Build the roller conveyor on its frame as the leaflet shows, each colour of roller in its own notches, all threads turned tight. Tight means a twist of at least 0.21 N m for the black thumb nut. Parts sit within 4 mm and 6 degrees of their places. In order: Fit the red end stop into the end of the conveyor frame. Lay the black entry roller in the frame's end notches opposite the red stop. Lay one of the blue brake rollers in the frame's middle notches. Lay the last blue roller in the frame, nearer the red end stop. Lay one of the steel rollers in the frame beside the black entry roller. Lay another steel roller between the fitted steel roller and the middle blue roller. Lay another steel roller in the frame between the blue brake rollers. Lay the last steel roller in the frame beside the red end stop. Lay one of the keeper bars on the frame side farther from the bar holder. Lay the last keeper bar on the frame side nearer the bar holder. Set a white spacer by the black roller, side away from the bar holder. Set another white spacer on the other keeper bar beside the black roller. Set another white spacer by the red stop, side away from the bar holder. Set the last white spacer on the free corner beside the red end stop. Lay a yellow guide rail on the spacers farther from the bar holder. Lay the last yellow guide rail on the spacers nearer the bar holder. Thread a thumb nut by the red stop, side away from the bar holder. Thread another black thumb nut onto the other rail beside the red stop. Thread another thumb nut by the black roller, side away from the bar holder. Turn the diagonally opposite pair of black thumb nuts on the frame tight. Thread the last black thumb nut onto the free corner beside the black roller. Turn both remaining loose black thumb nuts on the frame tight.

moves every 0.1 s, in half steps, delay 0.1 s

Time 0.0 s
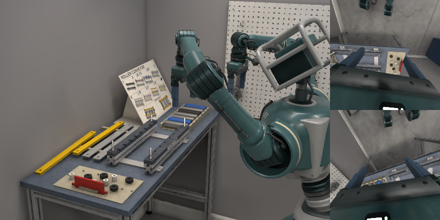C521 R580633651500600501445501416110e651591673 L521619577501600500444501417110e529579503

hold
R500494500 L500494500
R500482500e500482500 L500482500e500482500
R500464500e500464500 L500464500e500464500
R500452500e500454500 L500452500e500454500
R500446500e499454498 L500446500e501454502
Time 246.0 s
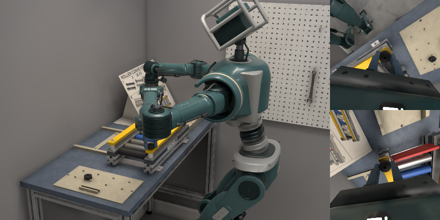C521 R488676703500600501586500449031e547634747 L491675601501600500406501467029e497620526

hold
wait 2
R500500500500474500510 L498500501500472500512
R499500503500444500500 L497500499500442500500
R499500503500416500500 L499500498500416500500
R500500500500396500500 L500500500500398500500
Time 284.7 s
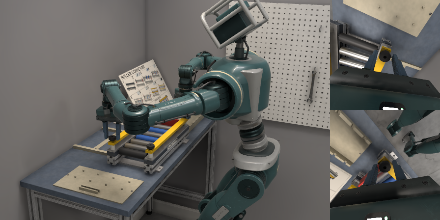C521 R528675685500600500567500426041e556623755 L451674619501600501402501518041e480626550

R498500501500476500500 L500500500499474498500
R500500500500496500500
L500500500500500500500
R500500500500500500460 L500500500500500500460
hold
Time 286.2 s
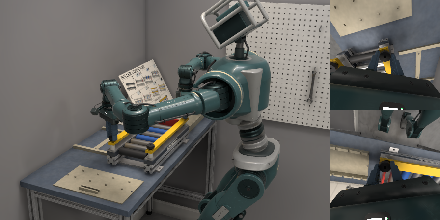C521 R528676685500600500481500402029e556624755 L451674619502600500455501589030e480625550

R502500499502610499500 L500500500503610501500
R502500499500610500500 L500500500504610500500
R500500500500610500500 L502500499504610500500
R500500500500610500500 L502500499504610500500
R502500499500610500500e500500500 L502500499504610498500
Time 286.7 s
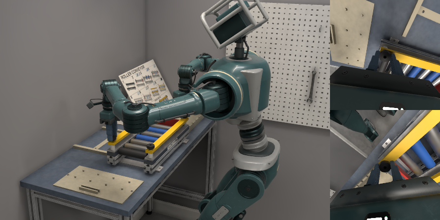C521 R528676685500600500407500464029e556626755 L451674619501600501552499586030e480625550

R502500499500610500500 L502500499502610499500
R502500499500610500500 L502500499502610499500
R500500500500610500500 L502500499502610499500e501494497
R500500500500610500500 L502500499502610499500
R500500500500610500500 L502500499501610497500
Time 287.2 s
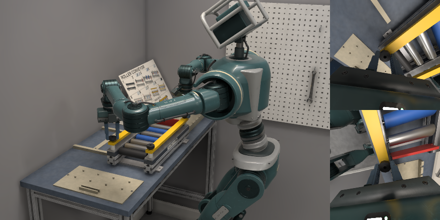C521 R528676685500600500420500560029e556627755 L451674619501600501600499502030e480624550

R502500499500610500500 L501500497501610497500
R502500499500610500500 L501500497501610497500
R502500499499608498500e499500498 L499500498502608499500
R500500500499610498500 L499500498500610500500
R500500500500610500500 L499500498500610500500e498490501
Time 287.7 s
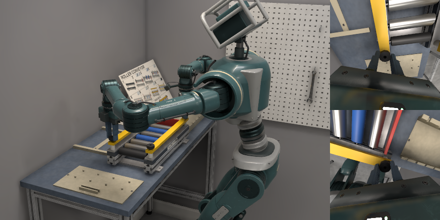C521 R528676685500600500507500600029e556628754 L451674619502600501555499417030e480624550

R500500500500610500500 L499500498502610499500
R500500500500610500500 L499500498503610501500
R500500500500610500500 L500500500503610501500
R500500500500610500500 L500500500503610501500
R500500500502610499500 L500500500502610499500
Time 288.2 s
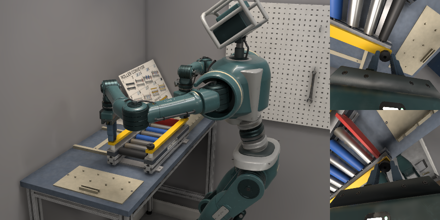C521 R528676685500600500588500547029e557631754 L451675619501600500459501409030e480623550

R500500500502602499500 L500500500502602499500
R500500500500566500500 L500500500502566499500
hold
hold
hold
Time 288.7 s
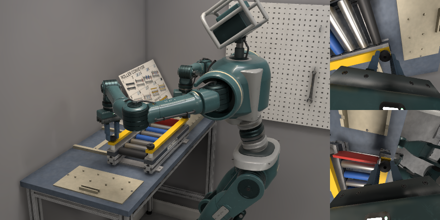C521 R528676685500600500600500500029e556632754 L451675619501600500421501439030e480623550

R500500500500474500512 L500500500502474499511
R500500500500444500500 L500500500502444499500
R500500500500416500500 L500500500500416500500
R500500500500398500500e498486501 L500502500500398500500
R500500500500388500500 L500500500500388500500e501496497
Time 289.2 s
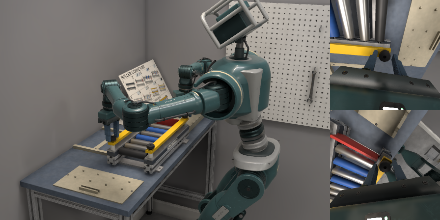C521 R528676685500600500585500553041e556631754 L451675619501600501465501406041e480623550

R500500500500386500500 L500500500500386500500
R500500500500388500500 L500500500501386502500
R500500500500386500500 L500500500501386502500
R500500500500386500500 L500500500500386500500
R500500500500386500500e498486501 L500500500500386500500
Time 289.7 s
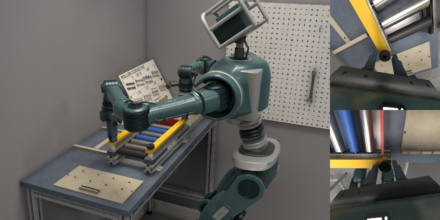C521 R528676685500600500497500600041e556629754 L451675619500600501564500423041e480624549

R500500500500386500500 L500500500498388501500
R500500500500386500500 L500500500498388501500e500496500
R500500500500386500500 L500500500500386500500
R500500500500388500500 L500500500500386500500
R500500500500388500500 L500500500500386500500
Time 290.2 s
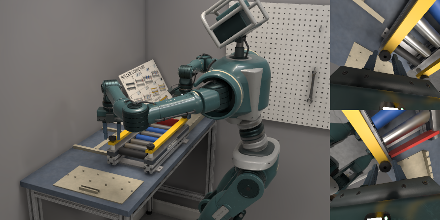C521 R528676685500600500412500548041e556626754 L451675619501600500599499516041e480624550

R500500500500386500500 L500500500498386501500
R500500500500386500500 L500500500498388501500
R500500500500386500500 L500500500499386503500
R500500500500388500500 L500500500499386503500
R502500499500386500500e501488502 L500500500500386500500e499500498
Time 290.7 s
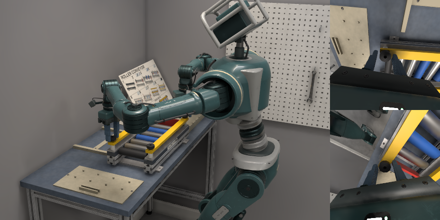C521 R528676685500600500414500448041e556625755 L451675619501600499536501593041e480625550

R500500500500386500500 L500500500500388500500
R500500500500386500500 L500500500500386500500
R500500500500388500500 L500500500500386500500
R500500500500386500500 L500500500498386501500
R500500500500386500500 L500500500498386501500e500500500
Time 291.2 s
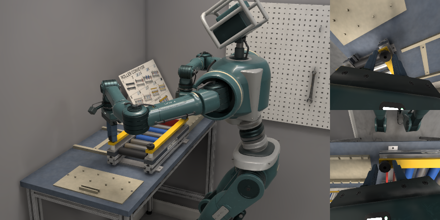C521 R528676685500600500502500400041e556623755 L451675619502600500437502578041e480626550

R500500500500386500500 L501500502498388501500
R500500500500386500500e496486497 L500500500500388500500
R500500500500394500500 L500500500500394500500e500500500
R500498500500434500500 L500500500500432500500
R500498500500476500500 L500498500501474502500
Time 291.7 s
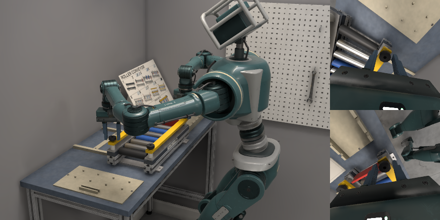C521 R528676685500600500580500440041e556621755 L451674619502600500400502499041e480626550

R500502500500496500500
hold
R500500500500500500460 L500500500500500500460
hold
hold
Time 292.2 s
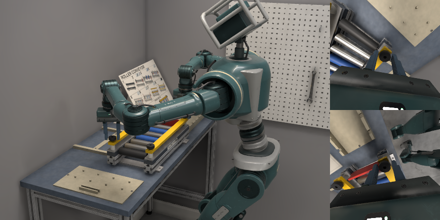C521 R528676685500600500581500441030e556621755 L451675619502600501400502497030e480626550

hold
R502500499500508500500 L500500500499508498500
R502500499500546500500 L500500500500548500500
R502500499500588500500 L500500500500588500500
R502500499500608500500 L500500500500608500500
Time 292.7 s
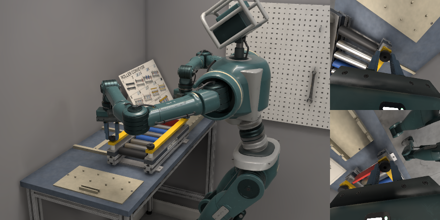C521 R528676685500600500558500419029e556622755 L451675619502600500404502529029e480626550

R502500499499610498500 L500500500500610500500
R502500499499610498500 L500500500502610499500
R502500499499610498500 L500500500502610499500
R502500499499610498500 L500500500503610501500
R502500499499612498500 L502500499503612501500
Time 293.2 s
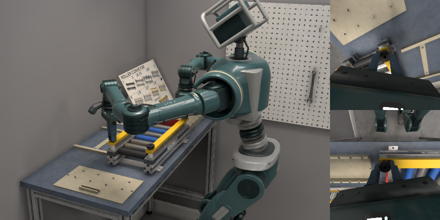C521 R528676685500600500462500407029e556624755 L451675619501600500474501597029e480626550

R502500499499610498500 L502500499503610501500e502492495
R502500499499610498500 L502500499502610499500
R502500499499610498500 L502500499502610499500
R502500499499610498500 L502500499504610498500
R502500499499610498500e504502503 L502500499504610498500
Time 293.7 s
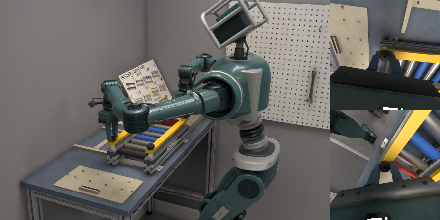C521 R528676685500600500401500483029e556626755 L451675619500600500568499573029e480625550

R502500499499610498500 L502500499502610499500
R502500499499610498500 L502500499501610497500
R502500499499610498500 L501500497501610497500
R502500499499610498500 L501500497501610497500
R500500500499610498500 L501500497501610497500
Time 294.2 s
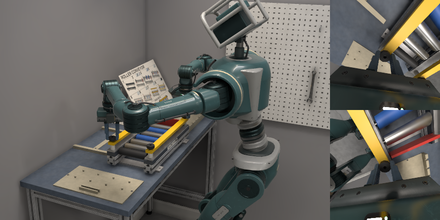C521 R528676685500600500433500574029e557627755 L451675619501600501598499482029e480624549

R500500500499610498500e499500498 L501500497501608497500
R500500500499610498500 L499500498500608500500
R500500500499610498500 L499500498500610500500e498490501
R500500500499610498500 L499500498500610500500
R500500500499610498500 L499500498502610499500
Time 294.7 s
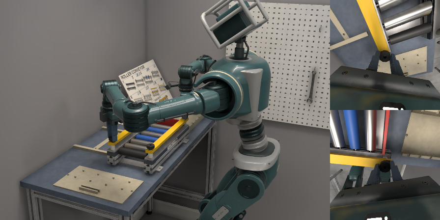C521 R528676685499600500527500596029e556628754 L451675619502600501537500407029e480623550

R500500500499610498500 L499500498502610499500
R500500500497610499500 L499500498502610499500
R500500500497610499500 L499500498502610499500
R500500500500610500500 L500500500502610499500
R500500500500602500500 L500500500502602499500
